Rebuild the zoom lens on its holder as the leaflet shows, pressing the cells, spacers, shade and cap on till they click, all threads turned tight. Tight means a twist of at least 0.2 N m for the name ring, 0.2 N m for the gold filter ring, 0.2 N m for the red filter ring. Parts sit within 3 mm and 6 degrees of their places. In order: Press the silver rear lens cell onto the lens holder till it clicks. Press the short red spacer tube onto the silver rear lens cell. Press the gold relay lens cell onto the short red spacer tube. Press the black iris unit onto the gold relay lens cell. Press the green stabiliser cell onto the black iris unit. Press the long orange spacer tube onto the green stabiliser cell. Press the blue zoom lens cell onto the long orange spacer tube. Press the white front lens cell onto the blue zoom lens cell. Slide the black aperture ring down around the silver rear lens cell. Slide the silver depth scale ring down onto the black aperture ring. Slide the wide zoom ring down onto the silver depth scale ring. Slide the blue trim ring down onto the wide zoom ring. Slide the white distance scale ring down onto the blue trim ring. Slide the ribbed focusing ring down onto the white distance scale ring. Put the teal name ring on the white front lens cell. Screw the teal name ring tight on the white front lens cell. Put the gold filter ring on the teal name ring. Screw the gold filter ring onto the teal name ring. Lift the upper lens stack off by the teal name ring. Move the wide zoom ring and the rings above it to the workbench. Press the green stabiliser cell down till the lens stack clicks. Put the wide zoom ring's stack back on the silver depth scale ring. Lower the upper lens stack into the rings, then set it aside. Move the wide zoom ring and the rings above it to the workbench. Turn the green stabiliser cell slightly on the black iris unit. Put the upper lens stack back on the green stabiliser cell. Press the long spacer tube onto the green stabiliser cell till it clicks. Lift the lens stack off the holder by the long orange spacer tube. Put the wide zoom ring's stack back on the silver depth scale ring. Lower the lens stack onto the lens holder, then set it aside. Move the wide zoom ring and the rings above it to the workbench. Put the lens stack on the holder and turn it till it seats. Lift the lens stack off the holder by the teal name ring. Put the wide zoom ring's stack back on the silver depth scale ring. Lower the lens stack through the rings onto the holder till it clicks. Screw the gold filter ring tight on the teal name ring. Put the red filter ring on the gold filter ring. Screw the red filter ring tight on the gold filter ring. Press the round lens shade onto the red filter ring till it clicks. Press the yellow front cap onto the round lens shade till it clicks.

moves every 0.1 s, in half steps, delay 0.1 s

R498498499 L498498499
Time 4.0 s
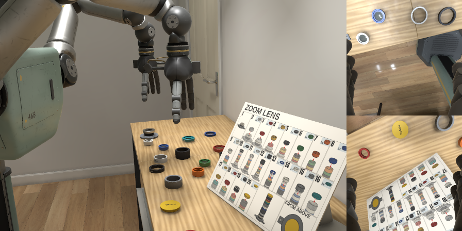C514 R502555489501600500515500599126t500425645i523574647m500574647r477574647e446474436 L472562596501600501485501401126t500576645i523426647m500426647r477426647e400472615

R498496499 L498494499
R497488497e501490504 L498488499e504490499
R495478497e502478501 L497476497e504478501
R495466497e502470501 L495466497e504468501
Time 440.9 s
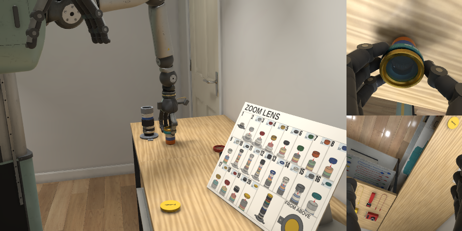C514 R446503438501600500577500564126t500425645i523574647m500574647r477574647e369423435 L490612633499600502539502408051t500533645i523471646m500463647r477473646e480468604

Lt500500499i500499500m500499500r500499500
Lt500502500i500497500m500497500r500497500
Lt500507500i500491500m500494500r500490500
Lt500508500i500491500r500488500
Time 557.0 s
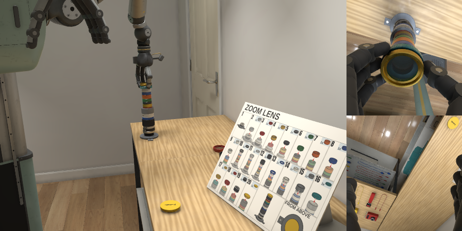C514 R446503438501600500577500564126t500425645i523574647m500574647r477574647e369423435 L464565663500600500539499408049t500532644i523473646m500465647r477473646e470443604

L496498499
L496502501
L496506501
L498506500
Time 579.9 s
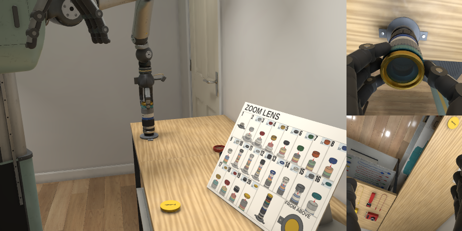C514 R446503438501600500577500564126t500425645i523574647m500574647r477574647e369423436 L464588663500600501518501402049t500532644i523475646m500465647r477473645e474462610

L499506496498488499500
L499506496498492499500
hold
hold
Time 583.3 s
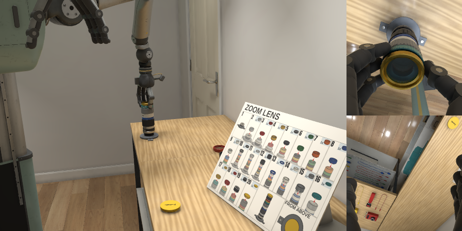C514 R446503438501600500577500564126t500425645i523574647m500574647r477574647e369423436 L464588663500600501545501411049t500532644i523475645m500465647r477473645e473461611

L500506498498486499500
hold
hold
hold
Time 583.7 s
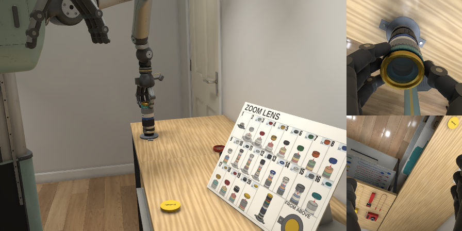C514 R446502438501600500577500564126t500425645i523574647m500574647r477574647e369423436 L464588663500600500552500415049t500532644i523475645m500465647r477473645e472460611

hold
hold
L497504497
L497502497
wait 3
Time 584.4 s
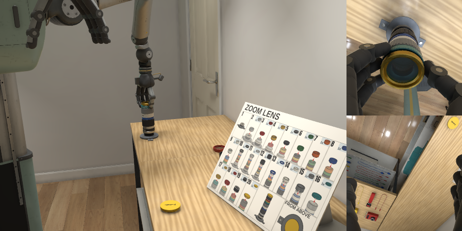C514 R446503438501600500577500564126t500425645i523574647m500574647r477574647e369423436 L464588663500600500552500415049t500532644i523475645m500465647r477473645e472460611

L497500497
L498498499
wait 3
L498496499
L498494499
hold
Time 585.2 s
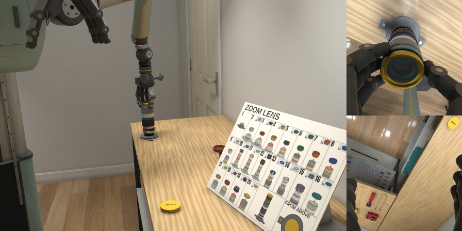C514 R446502438501600500577500564126t500425645i523574647m500574647r477574647e369423435 L464588663500600500553500415049t500532644i523474646m500465647r477473646e472460611

hold
hold
L496492499
L496492501
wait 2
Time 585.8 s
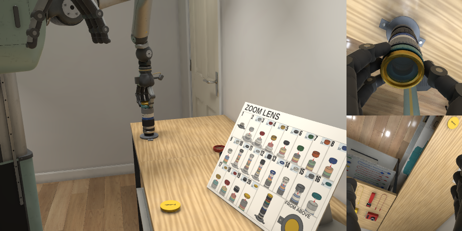C514 R446502438501600500577500564126t500425645i523574647m500574647r477574647e369423435 L464588663500600500553500415049t500532644i523474646m500465647r477473646e472460611

hold
L498492499
L496490499500500500500
L496492501
hold
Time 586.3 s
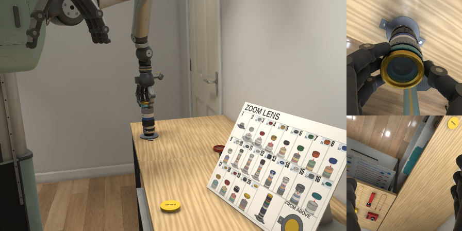C514 R446502438500600500577500564126t500425645i523574647m500574647r477574647e369423435 L464587663500600500553500415049t500532644i523474646m500465647r477473646e472459611

hold
hold
hold
L494496501
hold
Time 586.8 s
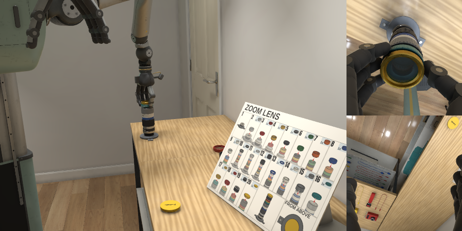C514 R446503438500600500577500564126t500425645i523574647m500574647r477574647e369423435 L464587663500600500553500415049t500532644i523474646m500465647r477473646e472459611

L494498501
L494498501
hold
hold
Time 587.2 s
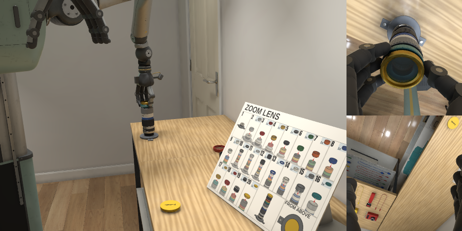C514 R446503438501600500577500564126t500425645i523574647m500574647r477574647e369423435 L463587663500600500553500415049t500532644i523474646m500465647r477473646e472460611

hold
L498498499i500512496m500519495r500513497
hold
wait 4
L498500499
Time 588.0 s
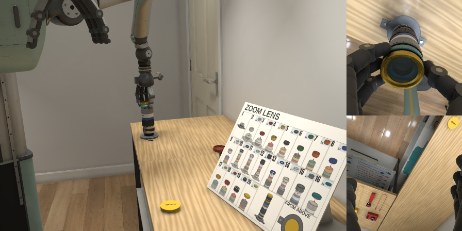C514 R446503438501600500577500564126t500425645i523574647m500574647r477574647e369423435 L463588663500600500553500415049t500532644i523475645m500465646r477473646e472460611

L498504499
hold
hold
hold
hold
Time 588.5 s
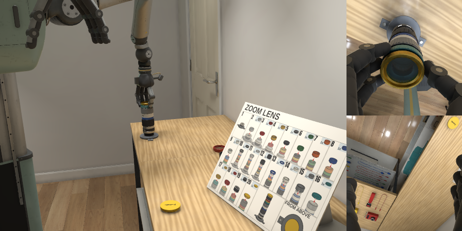C514 R446503438501600500577500564126t500425645i523574647m500574647r477574647e369423435 L464588663500600500553500415049t500532644i523475645m500465646r477473646e472460611

hold
L498504499
L498508499
L498508499
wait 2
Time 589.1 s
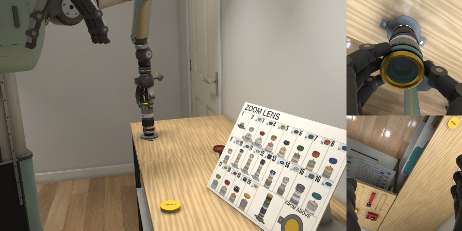C514 R446503438501600500577500564126t500425645i523574647m500574647r477574647e369423435 L464588663500600501553500415049t500532644i523475645m500465646r477473646e472461611

hold
hold
hold
L497510497
L497512497
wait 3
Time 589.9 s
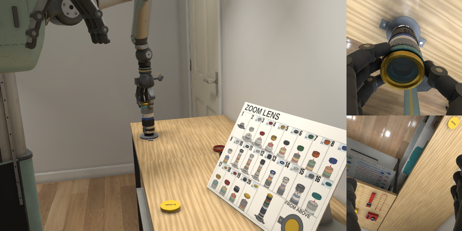C514 R446503438501600500577500564126t500425645i523574647m500574647r477574647e369423436 L464589663500600501552500415049t500532644i523475645m500465646r477473646e472461611

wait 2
L495514497
L497516497
Li500511498m500518497
hold
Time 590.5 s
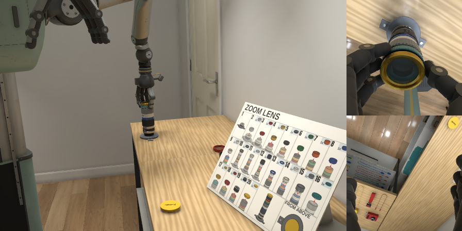C514 R446503437501600500577500564126t500425645i523574647m500574647r477574647e369423436 L464589663500600501552501415049t500532644i523475645m500465646r477473645e472461612

hold
hold
hold
L497516497
L497518497
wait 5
L497512497
L497508497
L498504499
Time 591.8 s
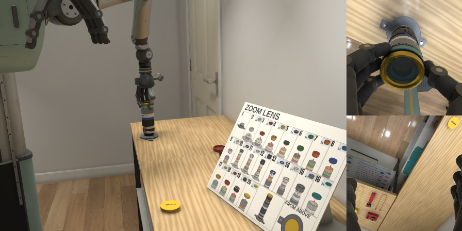C514 R446503438501600500577500564126t500425645i523574647m500574647r477574647e369423436 L464589663500600501553501415049t500532644i523475645m500465646r477473645e472461611

L498498499
L498494499
L496488501
L496484501
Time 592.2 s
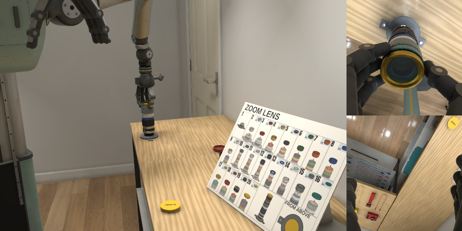C514 R446502438500600500577500564126t500425645i523574647m500574647r477574647e369423436 L464588663500600500553500415049t500532644i523474646m500465646r477473646e472460611

L496480499
L498474499
L498468499
L496464499500506498500
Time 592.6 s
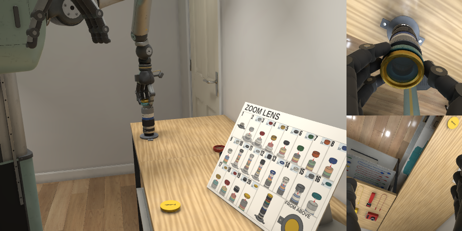C514 R446502438501600500577500564126t500425645i523574647m500574647r477574647e369423435 L464584663500600500553500415049t500532644i523474646m500465646r477473646e472457610

L496460501500512498500
L496454501
L498452500498504500500
L498450500498510500500
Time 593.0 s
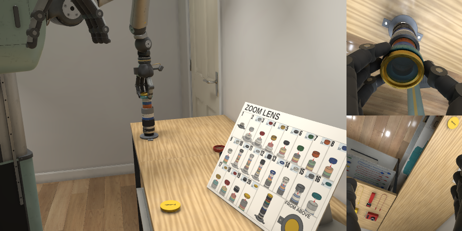C514 R446502438500600500577500564126t500425645i523574647m500574647r477574647e369423435 L464577663501600500548500412049t500532644i523474646m500465646r477473646e472452608

L496448501500518500500
L496446499e494466485
L496444499500504500500e490464486
L496446499
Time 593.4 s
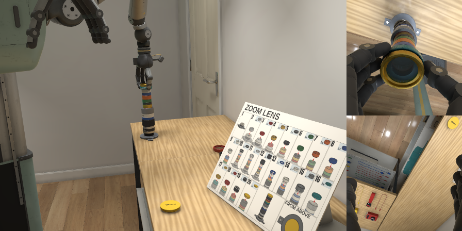C514 R446502438500600500577500564126t500425645i523574647m500574647r477574647e369423435 L464565663500600500540500408049t500532644i523474646m500465646r477473646e471445605

L496452501
L496460501
L496472501
L496484501
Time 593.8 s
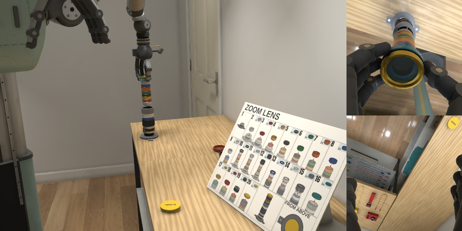C514 R446502438501600500577500564126t500425645i523574647m500574647r477574647e369423435 L464556663500600500540500408049t500532644i523474646m500465646r477473646e469439601

L498492500
hold
hold
hold
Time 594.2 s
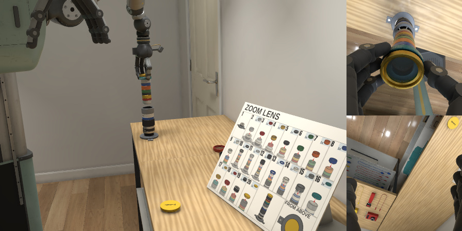C514 R446502438501600500577500564126t500425645i523574647m500574647r477574647e369423435 L464555663500600500540500408049t500532644i523474646m500465646r477473646e469438601

hold
hold
L494498501
hold
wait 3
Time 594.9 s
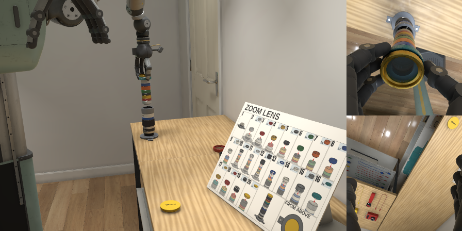C514 R446503438501600500577500564126t500425645i523574647m500574647r477574647e369423435 L464555663500600500540500408049t500532644i523474646m500465646r477473646e469438601

L502488491
L510484481
L523486466
L534492451
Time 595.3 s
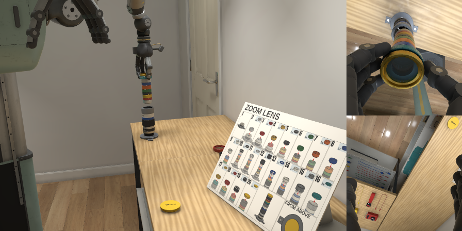C514 R446502438501600500577500564126t500425645i523574647m500574647r477574647e369423435 L465554661500600500540500408049t500532644i523474646m500465646r477473646e470436599

L547504439
L553518436
L553536436
L551552439
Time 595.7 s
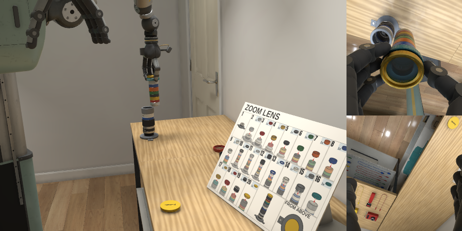C514 R446503438501600500577500564126t500425645i523574647m500574647r477574647e369423435 L475556649500600500540500408049t500532644i523474646m500465646r477473646e473433591

L545568446
L536578454
L527586465
L517586477
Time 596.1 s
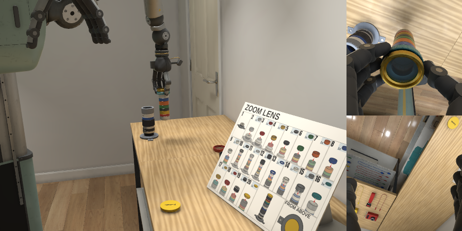C514 R446503438501600500577500564126t500425645i523574647m500574647r477574647e369422435 L486571637500600499540500408049t500532644i523474646m500465646r477473646e477438589

L509580487
L503570493
L497548497
L496528499
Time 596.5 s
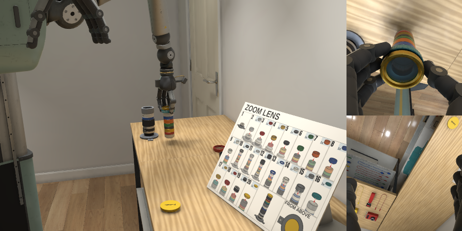C514 R446503438501600500577500564126t500425645i523574647m500574647r477574647e369422435 L489590633500600499540499408049t500532644i523474646m500465646r477473646e480451596

L498512500
hold
L496498499
hold
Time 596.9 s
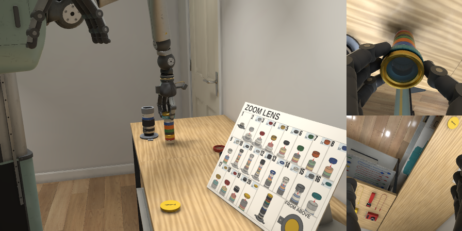C514 R446503438501600500577500564126t500425645i523574647m500574647r477574647e368422435 L489594633500600500540499408049t500532644i523474646m500465646r477473646e481454598

hold
L498494500
hold
hold
hold
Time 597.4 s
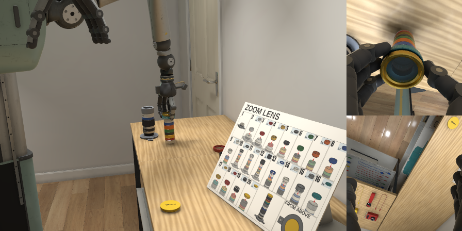C514 R446503438500600500577500564126t500425645i523574647m500574647r477574647e369422435 L489595633500600500540499408049t500532644i523474646m500465646r477473646e481454598

L498494499
hold
L496494501
Li500513496
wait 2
L498496499
L498498499
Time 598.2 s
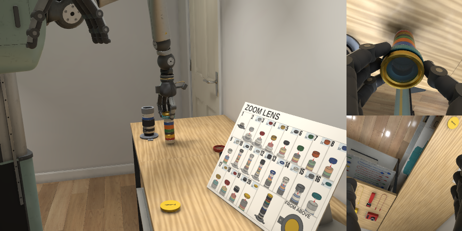C514 R446503438500600500577500564126t500425645i523574647m500574647r477574647e369422435 L489594633500600500540499408049t500532644i523475646m500465646r477473646e481454597

L496500501
L496500501
L498500500
L498500500
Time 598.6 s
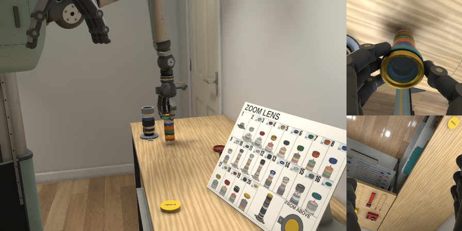C514 R446503438500600500577500564126t500425645i523574647m500574647r477574647e369422435 L489595633500600499540499408049t500532644i523475646m500465646r477473646e481455598

L496500501
L496500499
L498496500
hold
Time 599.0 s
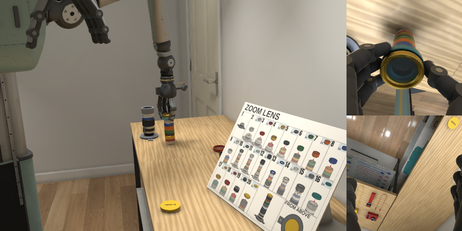C514 R446503438501600500577500564126t500425645i523574647m500574647r477574647e369422435 L489596633500600500540499408049t500532644i523475645m500465646r477473646e481455598

L498496500
hold
hold
hold
L496498501502500500500
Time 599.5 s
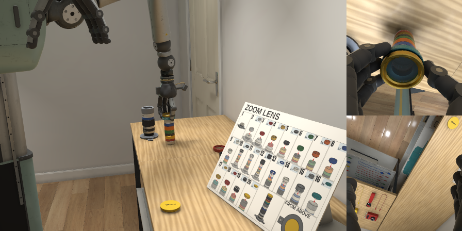C514 R446503438500600500577500564126t500425645i523574647m500574647r477574647e369423435 L489596633500600500540499408049t500532644i523475646m500465646r477473646e481455598

hold
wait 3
L496500501t500486497i500506499m500510499r500507499
Lt500500501i500501500m500501500r500501500
Lt500501500i500499500m500499500r500499500
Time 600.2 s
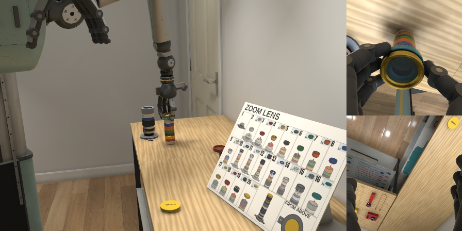C514 R446503438501600500577500564126t500425645i523574647m500574647r477574647e369422435 L489596633500600500540500408050t500532644i523474646m500464647r477472646e481455598

hold
Lt500500499i500499500m500499500r500499500
Li500498500m500499500r500498500
Lt500502500i500496500m500497500r500496500
Lt500502500i500496500
Lt500502500r500498500
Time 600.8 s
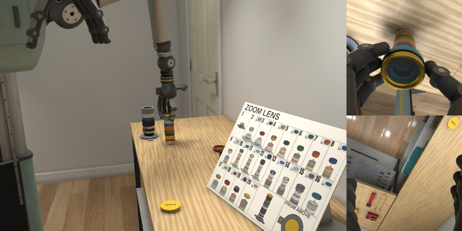C514 R446503438500600500577500564126t500425645i523574647m500574647r477574647e369423435 L489596633500600500540500408055t500535644i523472646m500463647r477470646e481455598

Li500499500m500499500
Lt500504500i500496500m500498500r500496500
Lt500507500i500491500m500496500r500493500
Lt500507500i500491501m500498500
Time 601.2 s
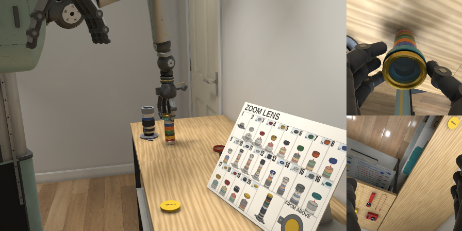C514 R446503438501600500577500564126t500425645i523574647m500574647r477574647e369422435 L489596633500600500540500408059t500537644i523470646m500461647r477468646e481455598

Lt500503500r500495500
Lm500501500
Lt500499500m500502500
Lt500503500i500496500m500498500r500495500
Lt500504500i500494500m500496500r500494500
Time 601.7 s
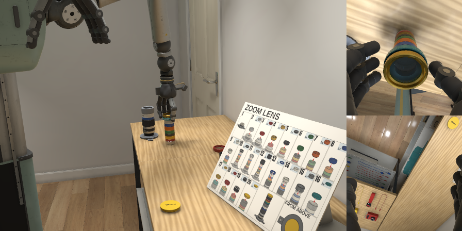C514 R446503438501600500577500564126t500425645i523574647m500574647r477574647e369422435 L489596633500600500540500408066t500543645i523461647m500459647r477461646e481455598

Li500495500
hold
hold
hold
L498492499t500503501i500498500m500498500r500498501
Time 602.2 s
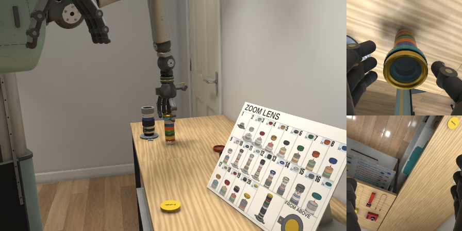C514 R446503438501600500577500564126t500425645i523574647m500574647r477574647e369422435 L489596633500600500540500408073t500546645i523455647m500455647r477455646e481455598

L498480499
L496470501t500502500i500498500m500498500
L496462499
L498464499
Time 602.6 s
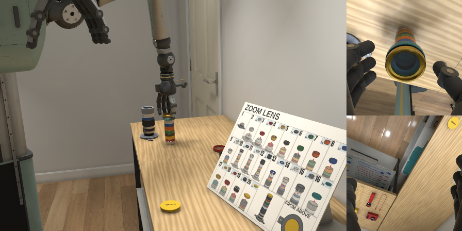C514 R446503438500600500577500564126t500425645i523574647m500574647r477574647e369422435 L489592633500600501540500408077t500549645i523454647m500454647r477453647e481452597

L496474501
L496484501
hold
L498498500
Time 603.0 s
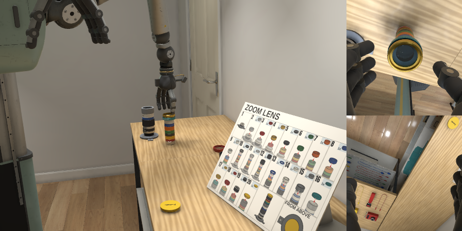C514 R446503438501600500577500564126t500425645i523574647m500574647r477574647e369423435 L489587633500600501540500408078t500549645i523453647m500453647r477453647e480448594

hold
hold
L488476511t500501500i500499500m500499500r500499500
L477458526
L461462544
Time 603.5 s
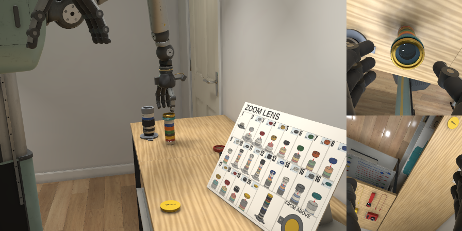C514 R446503438500600500577500564126t500425645i523574647m500574647r477574647e369423435 L488584635500600501540500408078t500549645i523453647m500453647r477453647e480447594

L446476558i500499500m500499500
L437488571
L432498576
L434506575
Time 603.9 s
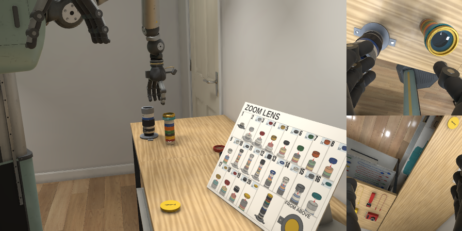C514 R446503438501600500577500564126t500425645i523574647m500574647r477574647e369422435 L478579646500600500540500408079t500549645i523453647m500453647r477452647e478448597

L440512568
L452518550
L465522533
L481520517
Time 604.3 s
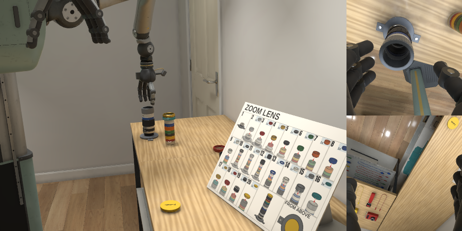C514 R446502438501600500577500564126t500425645i523574647m500574647r477574647e369423435 L466582660500600500540500408079t500549645i523452647m500452647r477452647e477458606

L492514508
L495506503
hold
hold
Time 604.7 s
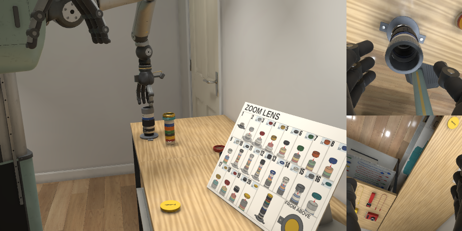C514 R446503438501600500577500564126t500425645i523574647m500574647r477574647e369423435 L464586663500600500540500408079t500549645i523452647m500452647r477452647e476463608

hold
hold
L500524498t500499500i500501500m500501500r500501500
L499550496t500498500m500502500
L498562499t500497500m500501500
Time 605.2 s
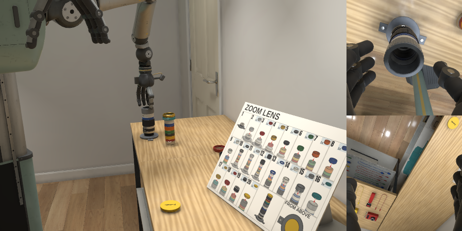C514 R446503438501600500577500564126t500425645i523574647m500574647r477574647e369423435 L464590662500600500540500408079t500549645i523453647m500453647r477453647e476464608

L498564500t500493500i500503500m500503500r500502500
L498554500t500498500
L496544499t500497500i500505500m500505500r500504500
L496528499t500497500i500505500m500505500r500504500
